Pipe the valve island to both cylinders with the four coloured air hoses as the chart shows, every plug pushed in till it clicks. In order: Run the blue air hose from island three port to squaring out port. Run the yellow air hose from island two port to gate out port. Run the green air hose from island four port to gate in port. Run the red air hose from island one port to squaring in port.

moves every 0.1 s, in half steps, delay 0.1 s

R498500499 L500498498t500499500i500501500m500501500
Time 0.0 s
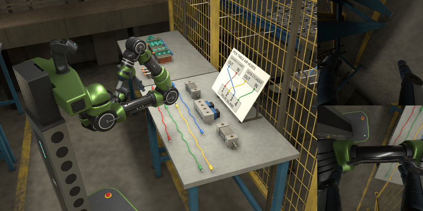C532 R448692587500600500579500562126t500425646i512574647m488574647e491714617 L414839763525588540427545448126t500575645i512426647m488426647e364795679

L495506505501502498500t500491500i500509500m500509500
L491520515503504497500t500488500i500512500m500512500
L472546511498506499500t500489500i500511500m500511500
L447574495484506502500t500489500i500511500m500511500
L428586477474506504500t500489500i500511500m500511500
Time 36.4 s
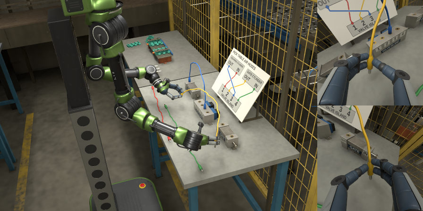C532 R548755566576545547564465431006t500488643i512511646m488512646e445701570 L513755680590543494478535409006t500512643i512489646m488488646e389698672

R505490554541532475500 L519490479475468459500
R506492556541530475500 L519492477475468459500
R506494558537528476500 L519496477476470461500
R506496556533526477500 L521498478479472464500
R505496554532524480500 L523500478480476470500
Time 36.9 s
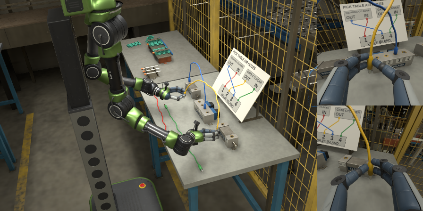C532 R550752577591516537540480411006t500488643i512511646m488512646e437701574 L517752676598514512510518402006t500512643i512489646m488488646e387698676

R508498558529520482500 L527500475483478473500
R517500582520514489500 L542500463489486482500
R524504610 L562502451
R532506618 L574504448497498497500
R536508609 L575508454
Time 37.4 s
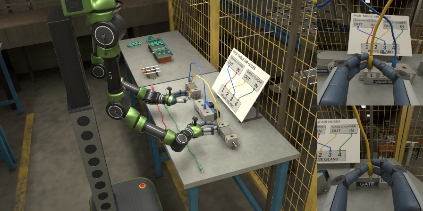C532 R553751593597500525525493403006t500488643i512511646m488512646e434701574 L525752669597499525525505403006t500512643i512489646m488488646e398700681

R537508581 L566508467
R533510558 L555508480
R527506534 L537506491
R517504518 L522504497
R508500508 L508502500
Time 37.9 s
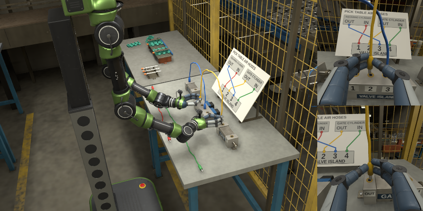C532 R561754610597499525525493403006t500488643i512511646m488512646e443701573 L540754663597499526526504403006t500512643i512489646m488488646e414701679

R503498503 L502500501
hold
hold
hold
hold
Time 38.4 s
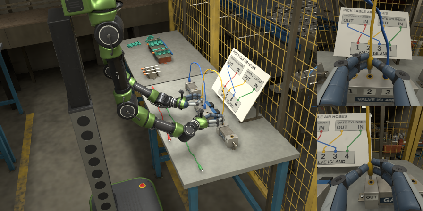C532 R563754611597499525525493403006t500488643i512511646m488512646e445701574 L541754663597499525525503403006t500512643i512489646m488488646e416701679

hold
hold
hold
R500504500 L500504498
R500508500 L501508498
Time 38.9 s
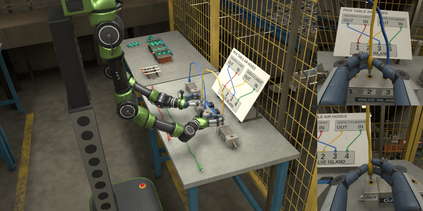C532 R563754611597499525525493404006t500488643i512511646m488512646e445701574 L541754663597499525525504403006t500512643i512489646m488488646e416701679

R500512500 L501512498
R500514498 L500514500
R500512498 L498512500
R498510499 L498510500
R498508500 L498508499
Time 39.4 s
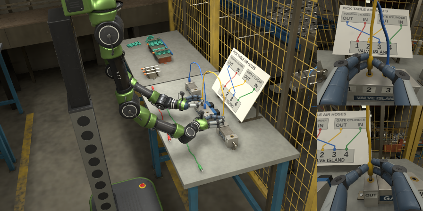C532 R563757610597499525525493404006t500488643i512511646m488512646e447700574 L542757663597499525525504403006t500512643i512489646m488488646e419700678

R496508501 L498508499
R498508500 L498508500
R498510500 L498510500
L498508500
hold
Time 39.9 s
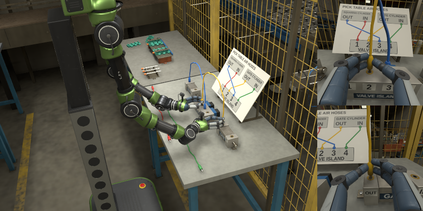C532 R563758610597499525525493404006t500488643i512511646m488512646e450700574 L542759663597498525525504403006t500512643i512489646m488488646e421700678

hold
R498504500
hold
L498506500
R498512500 L498512500
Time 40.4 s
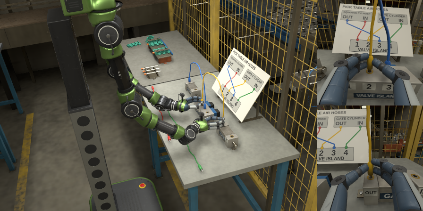C532 R563759611597499525525493404006t500488643i512511646m488512646e450700574 L542759662597498525525504403006t500512643i512489646m488488646e422700677

R498518500 L498518500
R498526500 L498526500
R500526498 L498526500
R498526499 L498526500
R498526499 L498526500
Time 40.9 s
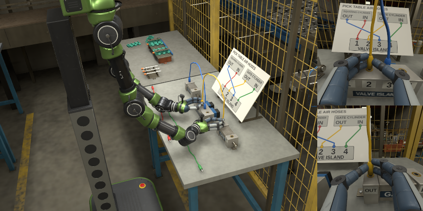C532 R563760611597498526525493404006t500488643i512511646m488512646e454700574 L542761662597497525525503403007t500512642i512489646m488488646e425699677

hold
R500516500
R498506500 L499508502
R500496500 L499496502
R500494500 L499494502
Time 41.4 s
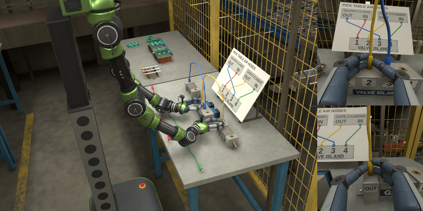C532 R563761611597498525525493404006t500489643i512511646m488512646e455699574 L542762662597498525525504403007t500512642i512489646m488488646e427699676

hold
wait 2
Rm500475488 L498498500t500474485
R498498500t500519490i500484492m500482492 Lt500481491i500516492m500517492
Rt500503499i500499498m500497498 Lt500497499i500502498m500502498
R498496500t500491502i500509500m500508500 L498496500t500509502i500491500m500492500
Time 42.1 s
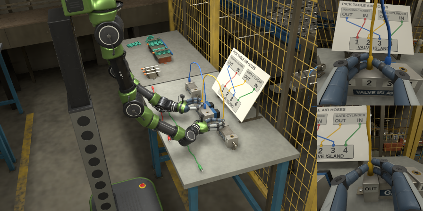C532 R563761611597500525525493404006t500488643i512511646m488512646e452700574 L542762662597499525525504403007t500512643i512488646m488488646e423700677

Rt500488503i500510501m500509501 Lt500511503i500490501m500491501
R495494497t500488503i500510502m500509501 L494494500t500512503i500490501m500491501
R477494491498500500500t500494501i500505501m500505501 L477494498502500501500t500505502i500495501m500495501
R459490484494498501500t500499500i500501500m500501500 L457492494503502503500t500501500i500499500m500499500
R449488476485490506500 L443490494509510512500
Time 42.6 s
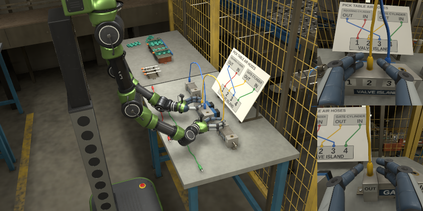C532 R562760610597500525525493404029t500476646i512522647m488522647e450700574 L540761662597499525525504403029t500524646i512478647m488478647e422700677

R449486470476482510500t500501500 L441486496516518521500
R459486467470480514500 L448486505521520526500
R467490467470480514500 L457488509521518526500
R473492468470482514500 L464490511520516524500
R477494465470482514500 L466492511521518526500
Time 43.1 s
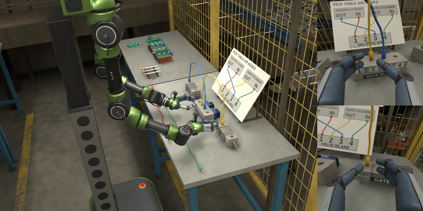C532 R552758603592513537539478410027t500477646i512522647m488522647e436701573 L529758662598512514511519402028t500523645i512478647m488478647e402700681

R475492457467480517500 L460492514521520528500
R471490452463478518500 L455492518525522533500
R469490444460474520500 L450492523528524536500
R470490437458472521500 L449494527531526540500
R473492433456472521500 L450496531531528540500
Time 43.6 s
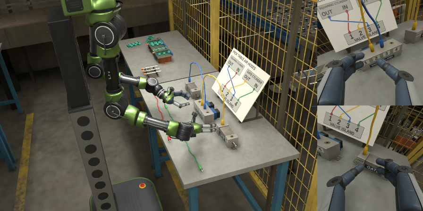C532 R546757594582536545557462427027t500477646i512522647m488522647e432700575 L520757665594533502489536407028t500523645i512478647m488478647e390699680

R476494430456472521500 L452498531531528542500
R478498429454470522500 L453500533531528542500
R478498427454470522500 L453500533533528541500
R475500426454470522500 L453502535531528540500
R475500426456470521500 L453504535531528540500
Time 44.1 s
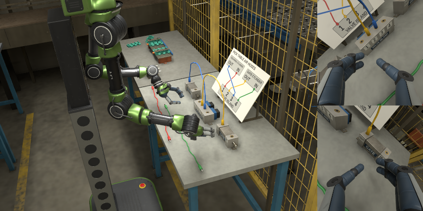C532 R540757578564563544577453456027t500477646i512522647m488522647e437701574 L509757672579560494457548423028t500523645i512478647m488478647e388698677

R475504426456470521500 L453506535531528540500
R475508426453472520500 L454508532531528542500
R476512428452472516500 L454512532531530542500
R472516429452472512500 L454516530531530542500
R470520431452470514500 L453520528529530540500
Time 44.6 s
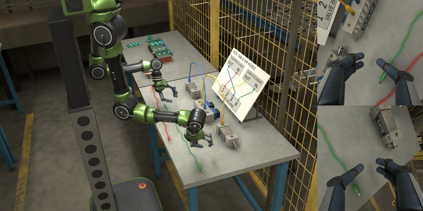C532 R534759561545584530589455490027t500477646i512522647m488522647e443701572 L498760679556583496429546447028t500523645i512478647m488478647e393699677

R467522436454470516500 L453524524528528538500
R468524446460472520500 L457526517525526535500
R471526458467478523500 L464528511522522531500
R474526470475484523500 L470526505516516523500
R476524479484490518500 L476524502512512515500
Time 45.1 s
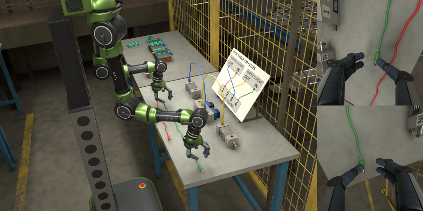C532 R527765547529595510593470520027t500477646i512522647m488522647e445701571 L488765684533594505410533470028t500523645i512478647m488478647e400700679

R479520489 L482520501506506509500
R482514494 L485514500
R489508497498500500500 L490508501
L494504500
hold
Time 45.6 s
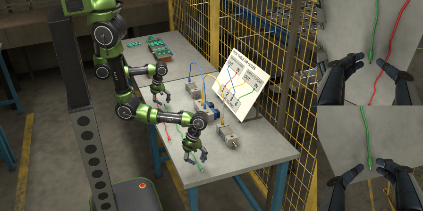C532 R524769545523597506594477524027t500477646i512522647m488522647e446700571 L485769685528596508408529475028t500523645i512478647m488478647e400700679

hold
hold
hold
hold
R505512503499498511500 L508510500498502507500
R513528503495496520500 L516524498495502514500
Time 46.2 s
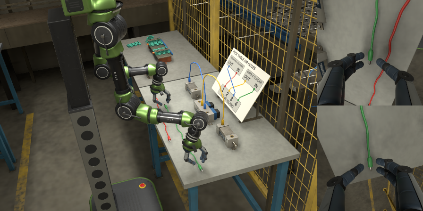C532 R524769545522597505594477525027t500477646i512522647m488522647e446700571 L485769684528596508408529475028t500523645i512478647m488478647e400700679

R515536502494496526500 L518534499494502518500
R511538503494498524500 L512536499494500518500
R504530501496500517500 L504530501496500516500
R498520500t500504500i500496500m500496500 L498524500497500511500t500496500i500504500m500504500
R494512501t500505500i500495500m500495500 L496516501498500507500t500495500i500505500m500505500
